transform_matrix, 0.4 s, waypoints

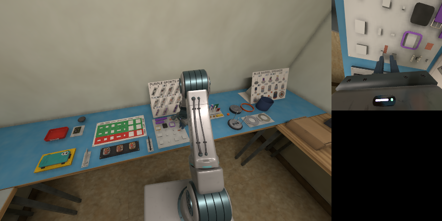R 563 -59 31, 0 1 -100, 91 41 1, 16. Base. Camera 5 140 771, 71 -9 -70, -13 -99 0
matrix: -0.406 0.914 0.004 0.563 0.914 0.406 0.006 -0.059 0.004 0.006 -1.000 0.031; gripper: 0.016
base: 0.000 0.000 0.000

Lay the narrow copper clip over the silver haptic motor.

matrix: -0.107 0.994 0.007 0.553 0.994 0.107 0.004 -0.033 0.003 0.007 -1.000 0.028
